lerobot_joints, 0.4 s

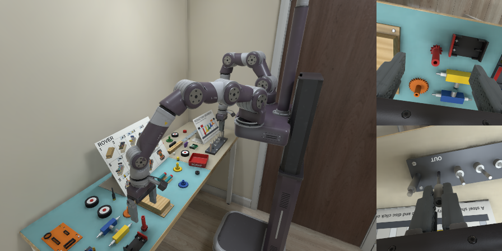R joints 12 31 49 99 0 1 -12, 340 -246 109, 0 0 -100, 0 100 0, 13. L joints 61 73 0 67 1 40 -61, 315 636 125, 0 0 -100, 1 100 0, 90. Torso joints 851. Base. Camera -103 1026 684, 46 -80 -38, -87 -49 -1
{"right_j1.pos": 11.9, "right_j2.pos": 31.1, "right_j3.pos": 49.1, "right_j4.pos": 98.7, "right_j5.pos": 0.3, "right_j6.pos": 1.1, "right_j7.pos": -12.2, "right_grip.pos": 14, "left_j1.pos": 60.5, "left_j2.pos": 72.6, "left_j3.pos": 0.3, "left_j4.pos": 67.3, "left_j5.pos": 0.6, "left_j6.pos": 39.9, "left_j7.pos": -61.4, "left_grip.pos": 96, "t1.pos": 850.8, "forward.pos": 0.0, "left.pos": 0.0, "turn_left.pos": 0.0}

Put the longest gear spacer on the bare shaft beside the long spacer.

{"right_j1.pos": 12.0, "right_j2.pos": 30.6, "right_j3.pos": 52.0, "right_j4.pos": 96.0, "right_j5.pos": 0.2, "right_j6.pos": 1.4, "right_j7.pos": -12.2, "right_grip.pos": 0, "left_j1.pos": 60.5, "left_j2.pos": 73.4, "left_j3.pos": -1.4, "left_j4.pos": 68.3, "left_j5.pos": 0.6, "left_j6.pos": 39.8, "left_j7.pos": -61.4, "left_grip.pos": 96, "t1.pos": 850.3, "forward.pos": 0.0, "left.pos": 0.0, "turn_left.pos": 0.0}
